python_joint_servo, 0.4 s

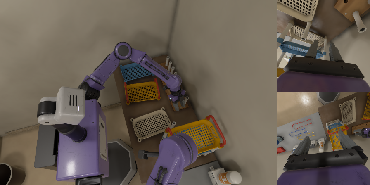R joints 155 36 67 90 16 -142 107, 390 -166 1399, 0 0 -100, 0 100 0, 94. L joints 121 38 39 90 -28 -44 -32, 601 174 1030, 23 -44 -87, 88 47 -1, 40. Torso joints 834. Base. Camera 292 -225 2051, 5 47 -88, 99 -15 -2
right.servo_j([2.708, 0.636, 1.177, 1.562, 0.282, -2.479, 1.870])
right.gripper.move(0.094)
left.servo_j([2.119, 0.667, 0.676, 1.570, -0.491, -0.770, -0.554])
left.gripper.move(0.040)
torso.move(0.834)
base.move(0.000, 0.000, 0.000)

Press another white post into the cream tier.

left.servo_j([1.946, 0.734, 0.725, 1.262, -0.375, -0.896, -0.725])
base.move(0.000, 0.000, -0.001)
